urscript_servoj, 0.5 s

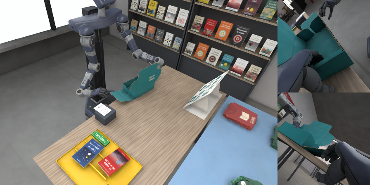R joints 68 -7 -2 73 96 -101 -115, 365 -279 -13, 77 45 -45, 38 26 89, 42, tips 15 19 124, 22 75 125, 4 75 126, -13 75 122, -28 77 109. L joints 7 43 -19 58 50 -95 -81, 536 75 16, 0 -1 -100, 8 100 0, 71, tips 15 -3 124, 21 -90 125, 4 -88 124, -12 -91 121, -27 -93 108. Torso joints 563. Base. Camera 1273 -1070 1088, -44 61 -66, 77 63 7
servoj([1.1931, -0.1274, -0.0298, 1.2668, 1.6709, -1.7696, -2.0082]) # right
rq_move(145) # right
set_thumb([0.015, 0.019, 0.124]) # right
set_index([0.022, 0.075, 0.125]) # right
set_middle([0.004, 0.075, 0.126]) # right
set_ring([-0.013, 0.075, 0.122]) # right
set_little([-0.028, 0.077, 0.109]) # right
servoj([0.1193, 0.7587, -0.3256, 1.0172, 0.8759, -1.6577, -1.4060]) # left
rq_move(66) # left
set_thumb([0.015, -0.003, 0.124]) # left
set_index([0.021, -0.090, 0.125]) # left
set_middle([0.004, -0.088, 0.124]) # left
set_ring([-0.012, -0.091, 0.121]) # left
set_little([-0.027, -0.093, 0.108]) # left
set_torso([0.563])
set_base([0.000, 0.000, 0.0000])

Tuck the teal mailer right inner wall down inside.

servoj([1.1257, -0.0327, -0.1149, 1.1512, 1.7478, -1.6188, -2.0216]) # right
set_thumb([0.015, 0.019, 0.125]) # right
set_ring([-0.013, 0.076, 0.122]) # right
set_little([-0.028, 0.078, 0.110]) # right
servoj([0.1163, 0.7592, -0.3290, 1.0091, 0.8695, -1.6535, -1.4055]) # left
rq_move(58) # left
set_thumb([0.015, -0.004, 0.124]) # left
set_index([0.020, -0.090, 0.126]) # left
set_middle([0.003, -0.094, 0.126]) # left
set_little([-0.027, -0.092, 0.108]) # left
set_base([0.000, 0.000, -0.0004])
